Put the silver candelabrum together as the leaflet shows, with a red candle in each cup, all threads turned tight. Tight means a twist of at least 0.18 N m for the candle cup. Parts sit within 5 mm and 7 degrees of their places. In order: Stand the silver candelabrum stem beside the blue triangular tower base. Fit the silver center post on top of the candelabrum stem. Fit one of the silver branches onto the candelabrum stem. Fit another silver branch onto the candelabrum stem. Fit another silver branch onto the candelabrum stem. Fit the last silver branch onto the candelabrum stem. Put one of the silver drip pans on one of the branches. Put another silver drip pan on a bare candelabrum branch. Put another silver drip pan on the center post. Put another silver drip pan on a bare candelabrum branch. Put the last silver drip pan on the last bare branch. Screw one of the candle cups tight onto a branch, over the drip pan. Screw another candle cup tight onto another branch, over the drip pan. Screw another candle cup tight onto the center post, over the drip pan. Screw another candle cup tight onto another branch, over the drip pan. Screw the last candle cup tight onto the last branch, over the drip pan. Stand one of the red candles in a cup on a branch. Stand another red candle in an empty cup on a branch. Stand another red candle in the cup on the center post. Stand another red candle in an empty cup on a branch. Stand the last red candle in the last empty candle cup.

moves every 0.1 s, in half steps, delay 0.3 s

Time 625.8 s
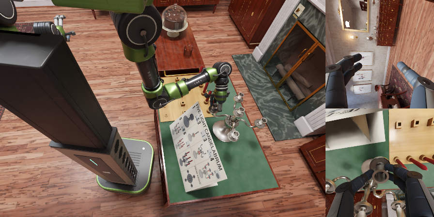C557 R576699383504600499479502598024t500479645i512519646m488520646e491655368 L355646483487518597502598482080t500549646i512452647m488452647e372654353

R499498498494362499500
R499498498496370498500t500502500i500498500m500498500
R500498500498412497500t500512496i500491497m500491497
R500498500499468496500t500521491i500484494m500483494
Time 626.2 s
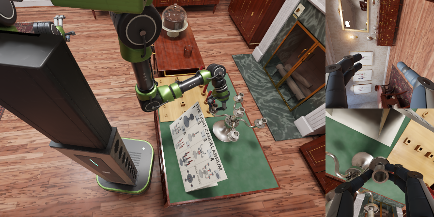C557 R575699383502600499420502560024t500478645i512519646m488519646e481656363 L355646483487518598502598482080t500549646i512452647m488452647e372654353

R499498498502536496500t500523490i500483494m500482494
R499498498503588498500t500517493i500488496m500486495
R499498498504620499500t500513496i500492498m500489497
R501496497504634499500t500512496i500493498m500490497
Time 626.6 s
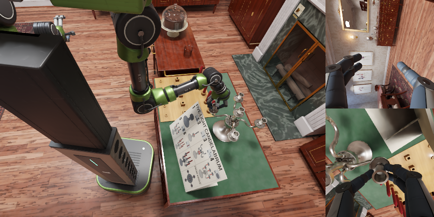C557 R576699383503600499406503534020t500481644i512517645m488518646e477656362 L355645482487518598502598482080t500549646i512452647m488452647e372654353

R499496496503638498500t500513495i500491497m500489496
R499498496503632498500t500510497i500493498m500491497
R499498496502590499500t500503499i500497499m500497499
R499498496500534500500t500499500i500501500m500501500
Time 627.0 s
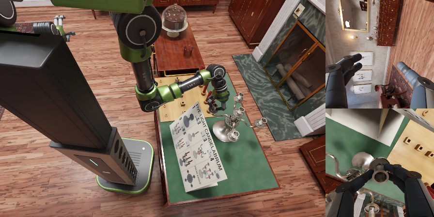C557 R575699383503600500451501587021t500480644i512517646m488518646e486656366 L355646483487518598502598482080t500549646i512452647m488452647e372654353

R501498497497466502500t500499500i500501500m500501500
R501498497497414502500t500499500
R500498500496380501500
R497498499496366501500
